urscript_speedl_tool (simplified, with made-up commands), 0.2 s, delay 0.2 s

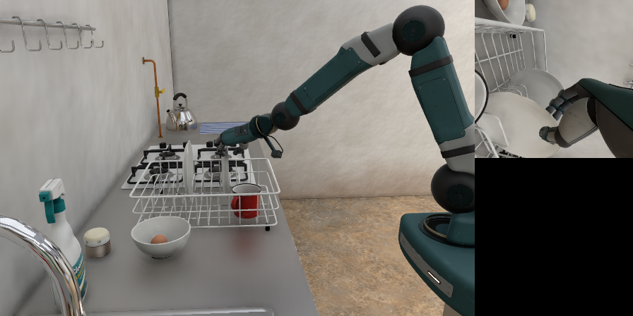R -29 323 1079, -20 67 71, -98 -15 -12, 22, tips 15 29 124, 24 66 125, 6 65 125. Camera 1435, 0 30 95, 100 2 0

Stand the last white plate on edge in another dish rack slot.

speedl(in_tool([-0.002, -0.002, -0.002, 0.00, 0.00, 0.00]), a=5)
rq_move(197)
set_thumb([0.000, 0.000, 0.000])
set_index([0.000, 0.000, 0.000])
set_middle([0.000, 0.000, 0.000])
